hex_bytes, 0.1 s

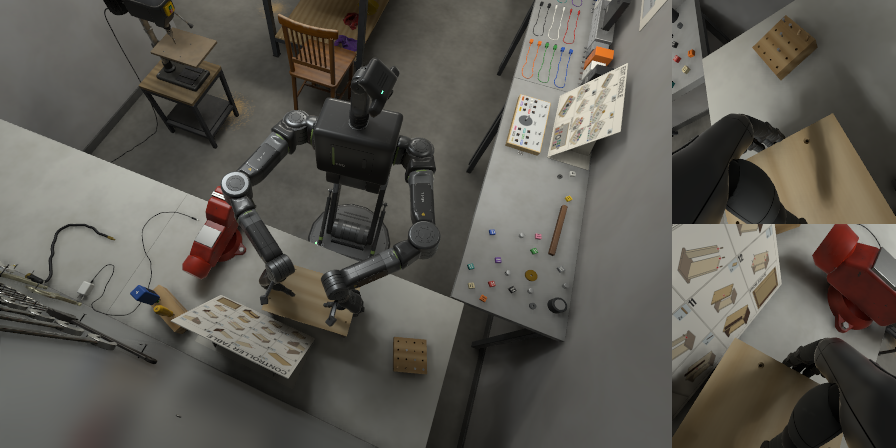R -215 1227 283, 31 93 -19, -87 36 33, 96, tips 15 -12 123, 20 99 126, 3 101 127, -13 101 122, -28 104 102. L 12 1227 213, -36 93 1, -91 -35 20, 96, tips 16 12 123, 21 -100 126, 4 -102 126, -13 -103 123, -28 -104 102. Base. Camera 1380, -1 91 41, 100 1 0

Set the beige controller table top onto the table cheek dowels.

8058207E580080080011480080080080080080080D81B8047FB8158008008008008087E47EA8008008001148008008008008008008008008008087F2803800800800800800800
